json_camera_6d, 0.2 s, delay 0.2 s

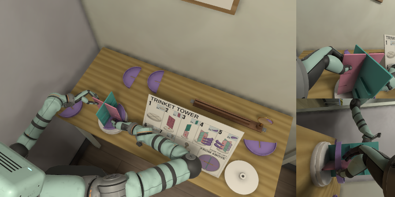R -153 122 1224, -24 -27 93, -95 -14 -28, 37, tips 13 14 104, 20 63 105, 6 64 105. L -258 17 1166, 81 48 34, -38 86 -33, 0, tips 14 -33 104, 20 -44 106, 6 -44 105. Base. Camera 1222, -6 -45 -89
{"right": {"position": [-0.153, 0.122, 1.224], "rotation": [-0.204, 0.953, 0.223, -0.949, -0.137, -0.282], "gripper": 0.037, "thumb": [0.013, 0.014, 0.104], "index": [0.020, 0.063, 0.105], "middle": [0.006, 0.064, 0.105]}, "left": {"position": [-0.258, 0.017, 1.166], "rotation": [0.453, -0.143, -0.880, -0.377, 0.864, -0.335], "gripper": 0.000, "thumb": [0.014, -0.033, 0.104], "index": [0.020, -0.044, 0.106], "middle": [0.006, -0.044, 0.105]}, "base": [0.000, 0.000, 0.000]}

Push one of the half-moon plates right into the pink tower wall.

{"right": {"position": [-0.149, 0.122, 1.221], "rotation": [-0.207, 0.953, 0.221, -0.948, -0.140, -0.287], "gripper": 0.032, "thumb": [0.013, 0.018, 0.104], "index": [0.020, 0.062, 0.105], "middle": [0.006, 0.063, 0.105]}, "left": {"position": [-0.256, 0.019, 1.169], "rotation": [0.456, -0.144, -0.879, -0.378, 0.862, -0.337], "gripper": 0.000, "thumb": [0.017, -0.060, 0.090], "index": [0.016, -0.027, 0.099], "middle": [0.003, -0.029, 0.096]}, "base": [0.000, 0.000, 0.000]}
